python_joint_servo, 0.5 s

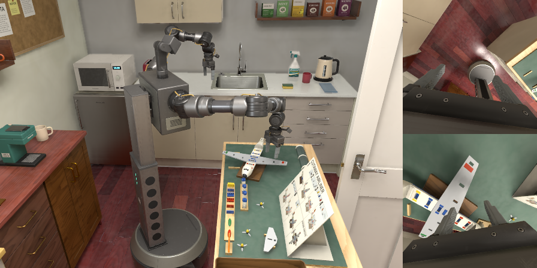R joints 109 56 -124 96 -74 12 -54, 489 -462 168, -6 2 -100, 4 -100 -2, 64. L joints 138 35 -133 96 -75 36 141, 524 355 384, 0 0 -100, 0 -100 0, 110. Torso joints 815. Base. Camera -507 -1650 1080, 38 80 -46, 90 -44 -2
right.servo_j([1.906, 0.974, -2.156, 1.675, -1.284, 0.204, -0.949])
right.gripper.move(0.064)
left.servo_j([2.412, 0.619, -2.328, 1.680, -1.309, 0.628, 2.456])
left.gripper.move(0.110)
torso.move(0.815)
base.move(0.000, 0.000, 0.000)

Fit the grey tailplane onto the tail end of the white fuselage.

right.servo_j([1.927, 1.179, -2.158, 1.367, -1.417, 0.235, -0.680])
